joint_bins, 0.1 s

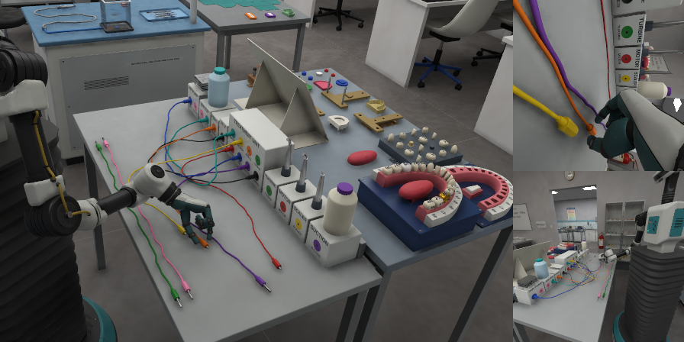R joints -21 28 98 -31 -71 35, 263 -527 20, -35 -62 -70, 88 -48 0, 13, tips 15 27 125, 15 66 126, 6 43 74, -10 40 66, -21 39 60. Torso joints 430. Base. Camera -632 -1171 1022, 72 40 -57, 53 -84 9

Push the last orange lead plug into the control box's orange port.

128 127 127 127 129 128 34 128 128 128 128 128 128 128 128 128 128 128 128 128 128 128 128 128 128 128
